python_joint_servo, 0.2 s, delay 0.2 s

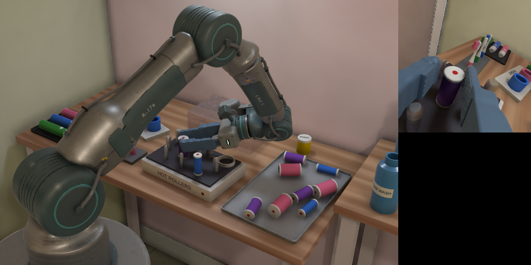R joints 11 55 90 50 97 24, 512 102 102, -45 86 -25, 88 47 4, 34. Torso joints 112. Base. Camera -367 -624 780, 68 53 -51, 60 -80 -2
arm.servo_j([0.186, 0.969, 1.578, 0.875, 1.693, 0.414])
arm.gripper.move(0.034)
torso.move(0.112)
base.move(0.000, 0.000, 0.000)

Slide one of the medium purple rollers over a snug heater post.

arm.servo_j([0.191, 0.959, 1.559, 0.873, 1.713, 0.433])
